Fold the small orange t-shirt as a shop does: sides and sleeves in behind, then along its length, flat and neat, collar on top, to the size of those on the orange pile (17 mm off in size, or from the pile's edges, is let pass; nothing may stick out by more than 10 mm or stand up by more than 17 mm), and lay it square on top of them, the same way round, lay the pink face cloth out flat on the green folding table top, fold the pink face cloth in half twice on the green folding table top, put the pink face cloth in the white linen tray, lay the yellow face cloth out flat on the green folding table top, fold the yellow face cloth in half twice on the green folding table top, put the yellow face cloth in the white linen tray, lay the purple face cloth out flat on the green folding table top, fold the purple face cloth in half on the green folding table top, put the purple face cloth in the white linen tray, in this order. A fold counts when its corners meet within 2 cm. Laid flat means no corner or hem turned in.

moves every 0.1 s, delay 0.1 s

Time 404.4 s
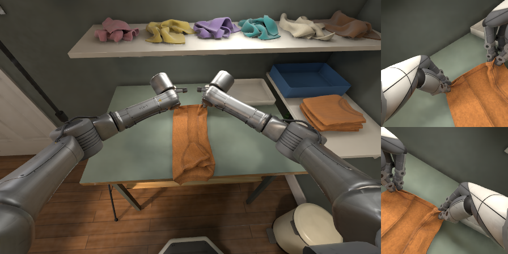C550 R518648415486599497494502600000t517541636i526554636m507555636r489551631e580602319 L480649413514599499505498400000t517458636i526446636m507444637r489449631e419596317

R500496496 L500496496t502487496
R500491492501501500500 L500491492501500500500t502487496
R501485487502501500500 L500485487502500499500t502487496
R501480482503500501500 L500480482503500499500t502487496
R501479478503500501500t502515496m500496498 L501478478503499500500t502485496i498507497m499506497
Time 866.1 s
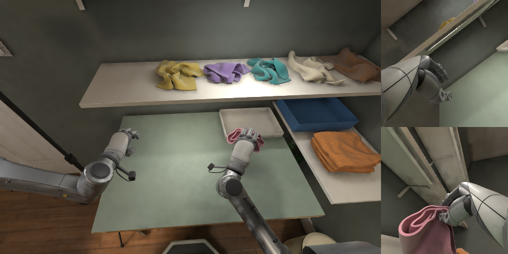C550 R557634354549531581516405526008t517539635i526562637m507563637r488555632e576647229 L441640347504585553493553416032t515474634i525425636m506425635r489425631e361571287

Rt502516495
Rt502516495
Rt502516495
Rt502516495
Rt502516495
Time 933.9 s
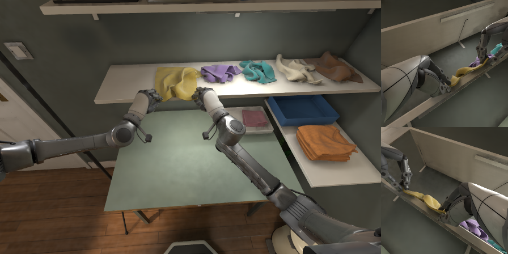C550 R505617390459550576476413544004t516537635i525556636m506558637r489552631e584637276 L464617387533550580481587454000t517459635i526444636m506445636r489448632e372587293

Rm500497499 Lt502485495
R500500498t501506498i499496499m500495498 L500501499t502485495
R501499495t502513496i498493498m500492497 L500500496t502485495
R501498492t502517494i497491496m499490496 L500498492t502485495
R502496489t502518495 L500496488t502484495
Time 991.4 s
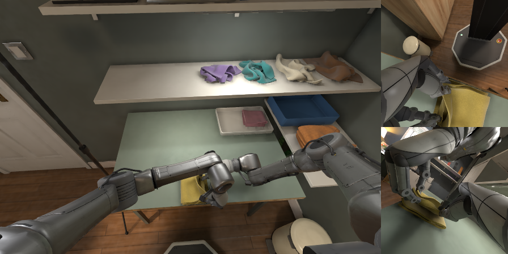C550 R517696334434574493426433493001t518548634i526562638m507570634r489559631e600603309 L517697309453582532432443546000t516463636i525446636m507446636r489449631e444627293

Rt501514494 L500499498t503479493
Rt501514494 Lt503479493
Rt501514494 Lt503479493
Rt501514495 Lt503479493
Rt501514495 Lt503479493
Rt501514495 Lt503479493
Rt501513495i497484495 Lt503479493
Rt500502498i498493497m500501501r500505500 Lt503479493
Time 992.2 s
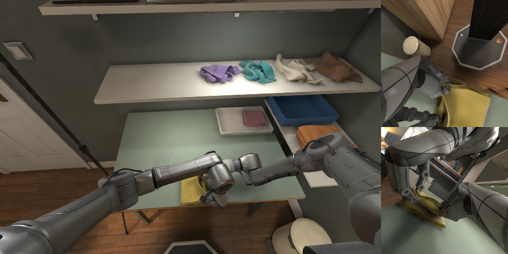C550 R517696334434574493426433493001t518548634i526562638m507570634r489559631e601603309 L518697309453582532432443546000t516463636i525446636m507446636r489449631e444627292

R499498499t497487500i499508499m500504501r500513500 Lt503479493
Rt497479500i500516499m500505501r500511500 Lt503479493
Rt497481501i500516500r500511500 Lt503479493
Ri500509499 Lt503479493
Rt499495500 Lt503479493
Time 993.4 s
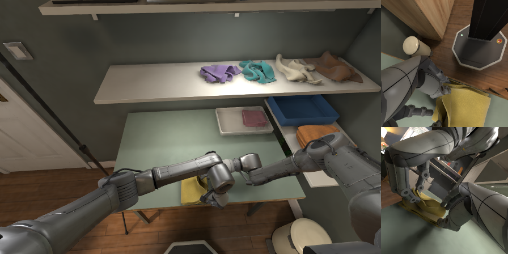C550 R518695334434574493426433493032t515526634i525575636m507575635r489575631e601602309 L518697309453582532432443546000t516463636i525446636m507446636r489449631e444627292

R510498500 Lt503479493
R513498501 Lt503479493
R514499501 Lt503479493
R515499500 Lt503479493
R517497500 Lt503479493
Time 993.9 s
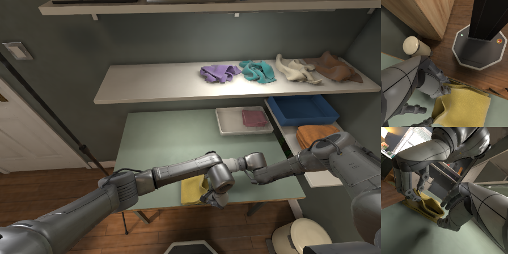C550 R524695335434574493426433493032t515526634i525575636m507575635r489575631e604601308 L518697309453582532432443546000t516463636i525446636m507446636r489449631e444627292

R517495501 Lt503479493
R516492501 Lt503479493
R515488500 Lt503479493
R513485500 Lt503479493
R510483500e508486504 Lt503479493
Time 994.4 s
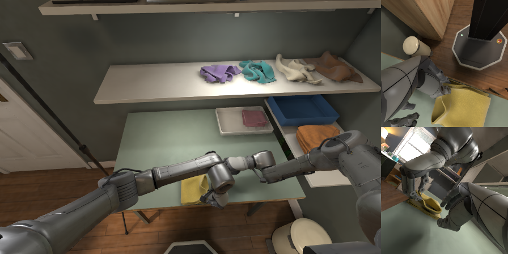C550 R532692335434574494426433493032t515526634i525575636m507575635r489575631e609597307 L517697309453582532432443546000t516463636i525446636m507446636r489449631e444627292

R507485500 Lt503479493
R503491499 Lt503479493
R500496499500500501500 Lt503479493
Lt503479493
Lt503479493
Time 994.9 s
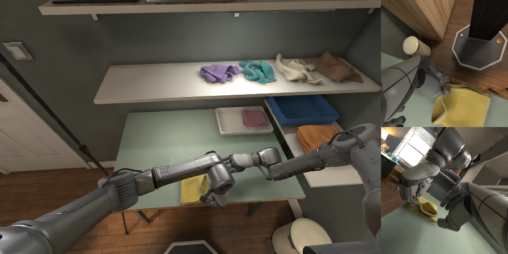C550 R537686336433574494426433493032t515526634i525575636m507575635r489575631e613592308 L517697309453582532432443546000t516463636i525446636m507446636r489449631e444627292

Lt502480493i498510496m499505497r500499500
Lt501489496i500501499m499497499r500492501
L499498499t499503498i500486501m500486500r500482501
L499497499t498511499i500481500m500481501r500479500
L500497499t498513499i499480500m500484499
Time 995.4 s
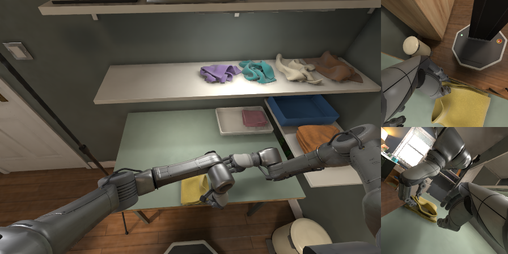C550 R537686336433574494426433493032t515526634i525575636m507575635r489575631e613592308 L517697309453582532432443546008t516463634i525438636m507437635r489436632e444627293

Li499490499m500491500r500492499
L501498498t500503500
L503498496i500501499m500499500
L505499495i500501500
L506500494
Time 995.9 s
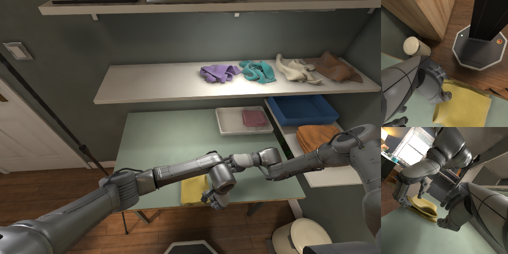C550 R537686336433574494426433493032t515526634i525575636m507575635r489575631e613592307 L519696308453582532432443546033t515474634i525425635m507425635r489424631e445627293

L507500494
L507500493e509497502
L508499493e509495505
L509498493e510495505
L509497493e510495505
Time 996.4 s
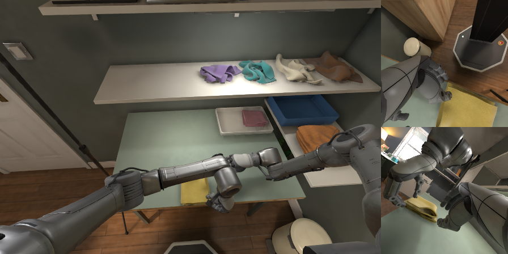C550 R537686336433574494426433493032t515526634i525575636m507575635r489575631e613592308 L523696305452582532432442546033t515474634i525425635m507425635r489424631e449626293

L508495493e509494506
L508492493e509492508
L508487493e509488512
L506483494e508485515
L504479495e506482517
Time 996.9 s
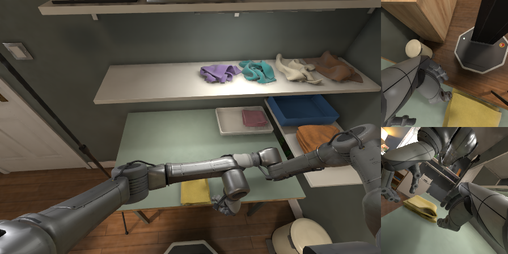C550 R536686336433574494426433493032t515526634i525575636m507575635r489575631e613592308 L528692302453582533432443546033t515474634i525425635m507425635r489424631e453622297

L503480496e505483516
L501489498e504490509
hold
L499499499
hold
L499499499
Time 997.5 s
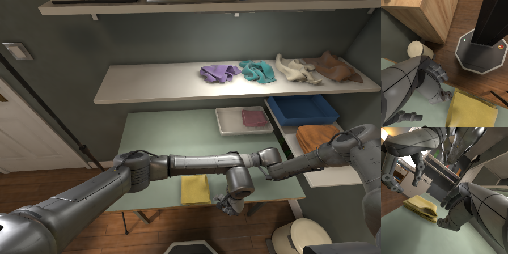C550 R536686336433574494426433493032t515526634i525575636m507575635r489575631e613592308 L529686301453582532432443546033t515474634i525425635m507425635r489424631e455616303

hold
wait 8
R502498498500501500500t500498500i500502500m500502500r500502500 L497498499500504500500t500497500i500502500m500502500r500502500
R504496496500503499500t499495500i500506500m500506500r500506500 L494496499500508500500i500501500m500501500r500503500
R507495494500505499500t499492500i500509500m500509500r500509500 L491495499500511500500t501493498i500504499m500502499
R509494493500506500500t498490500i500510500m500510500r500510500 L489494499499513499500t500499500i500501500m500502500
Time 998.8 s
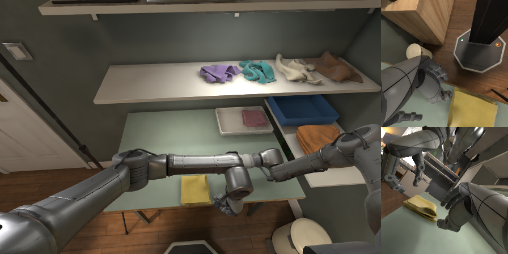C550 R538685335433574496426433495040t514523634i525579636m507579635r489579631e614591306 L528685301455582536436443552029t515471634i525427635m507426635r489427631e454615304

R510493493500507500500t499492500i500508500m500508500r500508500 L488494499499514499500t500496499i500502499m500501500
R509493493500506500500t499495500 L488495499500514500500t500493499i500504499m500502500
R508494492500506500500 L488495499500514500500t500502500i500499500m500499500
R508495492500507500500 L489495500499514500500t500499500i500501500m500501500
R507496491501507500500 L488496500499514500500t499506501i500498501m500500501
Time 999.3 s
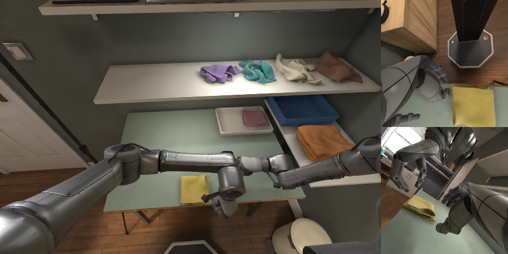C550 R543682332434575503426433505058t513514634i525588636m507589635r489589631e623588300 L523682301468583546452444567022t516467633i525429635m507428635r489427631e448612307

R505496491501506500500 L488497500499513500500i500499501
R504497490500506500500 L489497500499513500500
R503497491500507501500 L489497500499513500500
R502498490500507501500 L488498500499513500500
R501498489501506500500 L488499501499513500500
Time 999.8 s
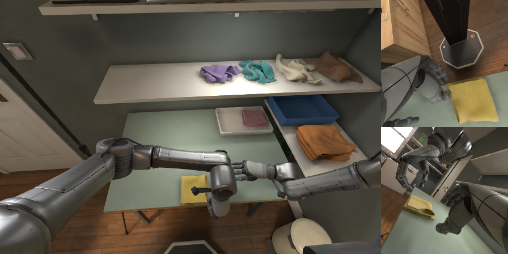C550 R546681328434574512427433514059t513514634i525588636m507589635r489589631e630587292 L517681302481584551471445578027t515471634i525428636m507428636r489427631e442609311

R500499489501506500500 L488499501499514500500
R499500488500507501500e506502489 L487500501500514500500
R500499488500507501500e506503488 L488500501500513500500
R500499488501507501500e506504485 L488500501499514500500
R500500487501507501500 L487500501499514500500
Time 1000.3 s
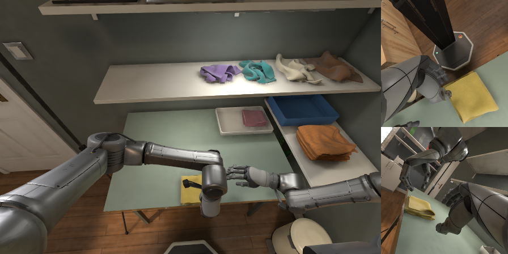C550 R547681323435573521430432523059t513514634i525588636m507589635r489589631e635588284 L512681303495584553492446584027t515471634i525428636m507428636r489427631e436606313

R500500486501506501500 L487500501499514500500
R500500486501506501500 L487499502499514500500
R499500486501507501500 L488500502500515500500
R499500486501507502500 L488500502500515500500
R499500486501507502500 L488500502499514500500
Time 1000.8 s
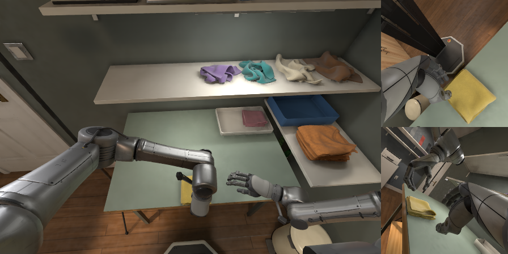C550 R547682316437572530435430530059t513514634i525588636m507589635r489589631e638590275 L506682305511585552516447583027t515471634i525428636m507428636r489427631e430602316

R499500486501507502500 L487500502499514501500
R499500486501507502500 L488500502499514501500
R500500485501507502500 L489500503499514500500
R500501485501508502500 L489501502499514500500
R499500486502508502500 L490500502500513501500
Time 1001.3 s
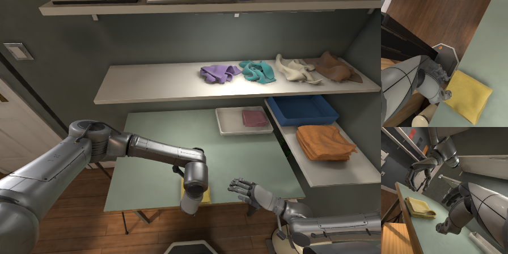C550 R548682309439569539442427538059t513514634i525588636m507589635r489589631e640594265 L500682306523586545538449577027t515471634i525428636m507428636r489427631e426597318

R499501486502507501500 L490500503500513501500
R499501487501507501500 L490501503499514501500
R498501486501508502500e498509488 L490501503499514501500
R496501486502508502500 L490501503499515502500
R494502486502508502500 L490502503499517502500
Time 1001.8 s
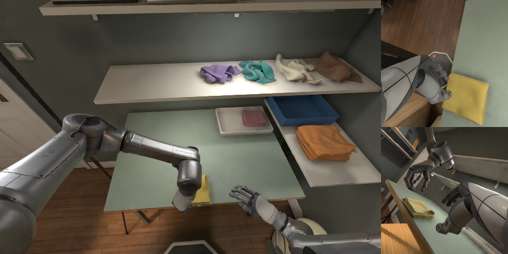C550 R548683303443566549450425543059t513514634i525588636m507589635r489589631e640598257 L496683308532587538556450566027t515471634i525428636m507428636r489427631e423593320

R492503486502509502500 L491503504499518501500
R491503485502509502500 L491503504499518501500
R488503485503509502500 L491503504499518502500
R487504486503510502500 L491504504499518502500
R486505485503510502500 L492505503499516501500
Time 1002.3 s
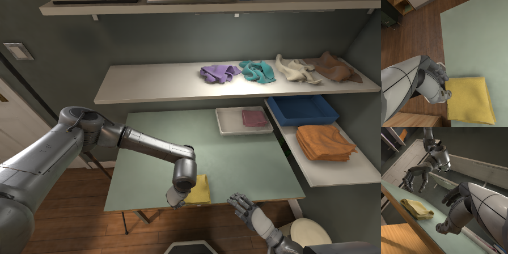C550 R543685296450561562462421547059t513514634i525588636m507589635r489589631e636607248 L491685310540589522579454541027t515471634i525428636m507428636r489427631e422588322

R485506485503509502500 L493505503500514501500
R484506486504509502500e482523484 L494506502500512501500
R484506487504510502500e480524484 L496506501500510501500
R483507487504511502500e477524481 L497507501500506501500
R482508487505511502500 L498507500500503500500
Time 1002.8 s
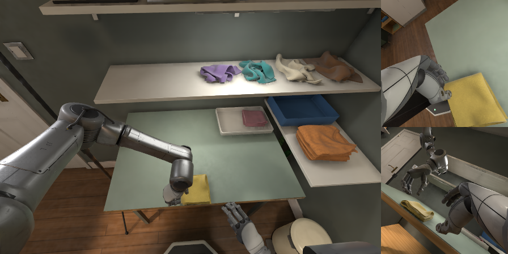C550 R536688290460554574475416548059t513514634i525588636m507589635r489589631e627619237 L489688311543590511587456522027t515471634i525428636m507428636r489427631e422586323

R478511486505511502500 L499508499
R474513485506512502500 L499510499
R472516487507513502500 L499512499
R471517489507512502500 L499513499
R472515492505510501500e452522490 L499513499
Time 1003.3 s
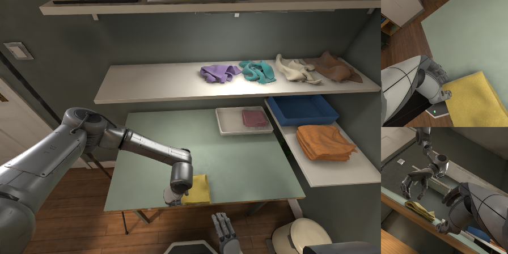C550 R524695283476543587489410542059t513514634i525588636m507589635r489589631e606634225 L489694312543590510587456521027t515471634i525428636m507428636r489427631e423590322

R477512495504508500500e460516496 L499513499
R482508498503506500500 L500511499
R487506498501504500500 L500508499
R493503498500502500500 L500504499
hold
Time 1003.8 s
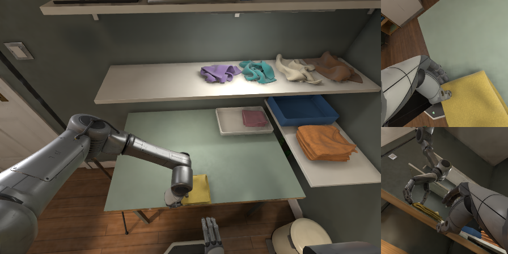C550 R514700282486537592495407537059t513514634i525588636m507589635r489589631e586643222 L489700312543590510587456521027t515471634i525428636m507428636r489427631e425594320

hold
hold
hold
L500499499501500498500t500499501i500502500m500503500r500501500
L501499499501500495500t501496501i500505500m500506500r500505500
